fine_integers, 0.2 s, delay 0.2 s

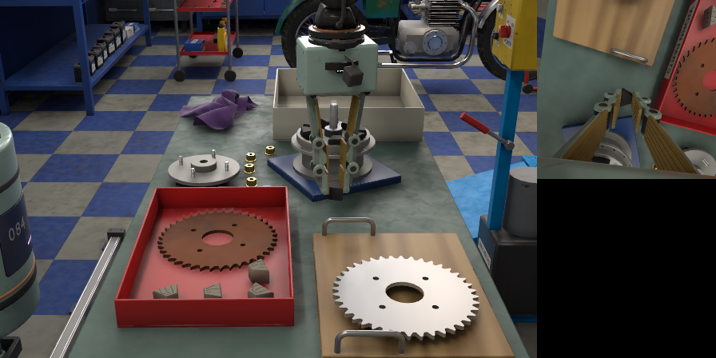R 703 22 77, 1 0 -100, -99 -17 -1, 22. Camera 635 -1069 561, -4 91 -41, 100 4 -1
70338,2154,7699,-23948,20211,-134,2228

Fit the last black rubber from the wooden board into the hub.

69775,5390,11451,-16534,26721,1,1396
